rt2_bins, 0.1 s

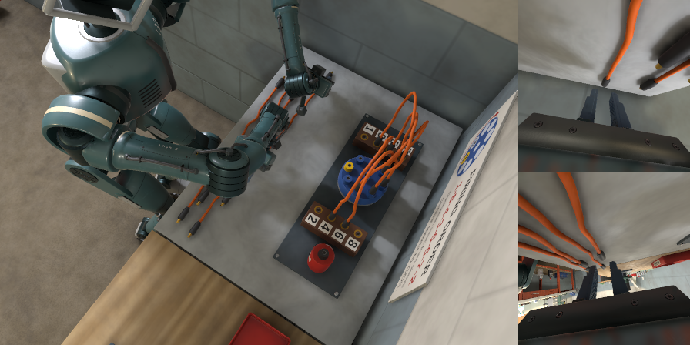R 351 -136 49, -32 -71 -62, 91 -41 1, 22. L 529 266 53, 32 70 -63, -91 41 -1, 22. Base. Camera 481 -600 1139, -6 42 -90, 98 21 3

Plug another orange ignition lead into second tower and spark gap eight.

0 127 128 126 125 130 128 203 128 128 125 130 128 128 203 128 128 128
